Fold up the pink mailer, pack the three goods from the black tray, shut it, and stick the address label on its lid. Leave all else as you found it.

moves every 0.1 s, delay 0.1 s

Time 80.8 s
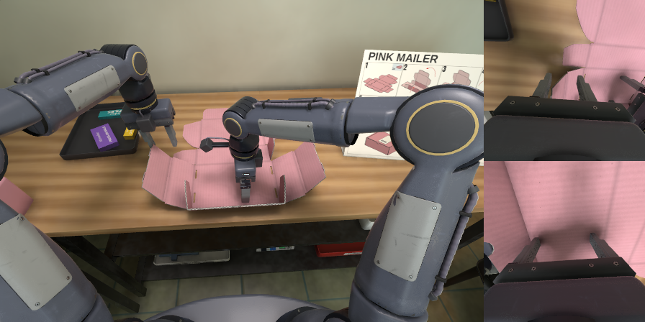C549 R501634347500600500491500600100e560546306 L447615366509600500599491508050e421545289

L514552514500500502500
L511537503
L504513500
hold
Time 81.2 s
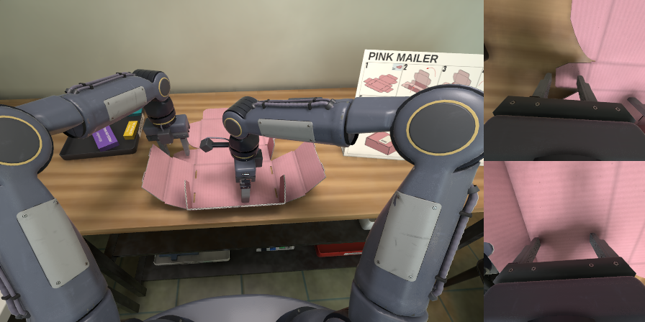C549 R501634347500600500491500600100e560546305 L451631372507600500599493508050e424551300

hold
hold
L501506500
L502511501
L503510500
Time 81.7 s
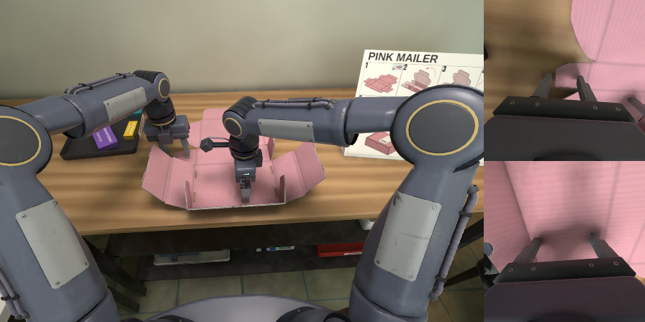C549 R501634347500600500491500600100e560546306 L451631372507600500599493508050e424551300

L504504500
L506502500
L508501500
L508499500
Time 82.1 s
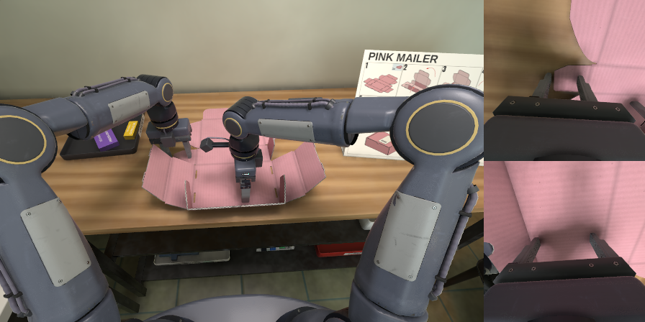C549 R501634347500600500491500600100e560546306 L452634372506600500599494509051e425552301

L505497500
L504492500
L505487500
L506485500
